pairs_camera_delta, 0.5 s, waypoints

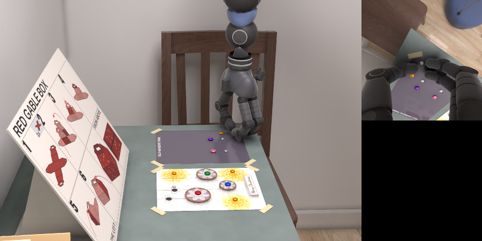R 144 28 1411, -1 91 42, 54 36 -76, 15, tips 0 -19 159, 15 18 160, -15 18 160. Base. Camera 1426, 1 -91 -42

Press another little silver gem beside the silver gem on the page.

position x=+0 y=+7 z=+3 rotation rx=+0.0 ry=-0.4 rz=-0.3 grip=-1 thumb thumb_x=+0 thumb_y=+0 thumb_z=+0 index index_x=+0 index_y=+0 index_z=+0 middle middle_x=+0 middle_y=+1 middle_z=+0 | base forward=+0 left=+0 turn_left=+0.0
